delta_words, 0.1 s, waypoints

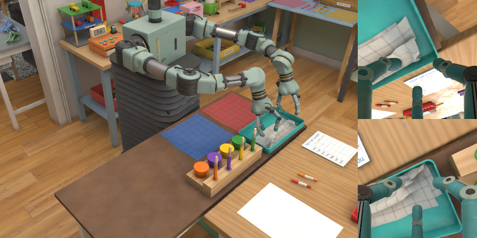R 372 921 1191, 27 92 -27, -93 33 16, 55, tips 0 -35 147, 31 18 147, -31 17 147. L 520 921 1337, 27 92 -28, 71 1 70, 55, tips 0 36 147, 31 -18 146, -31 -18 147. Base. Camera 1009, -1 59 81, 100 1 0

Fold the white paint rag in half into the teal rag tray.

R left 7 down 10 away 15 tipaway 3 ccw 9 tipleft 7 open 1t500499500i501500500m499500500 L left 15 down 10 away 10 tipaway 7 cw 11 tipleft 3 open 1t500500500i501499500m499499500 B500500500
